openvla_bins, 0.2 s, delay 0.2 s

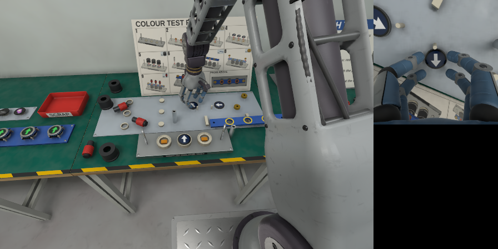R 28 -107 749, 0 63 78, -80 47 -38, 38, tips 18 -27 146, 18 27 146, -18 26 147, -18 -26 146. Base. Head -4 51. Camera 546, 0 -63 -78

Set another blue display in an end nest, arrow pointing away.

128 129 130 128 128 128 76 128 128 128 128 128 128 128 128 128 128 128 128 128 128 128 128 128
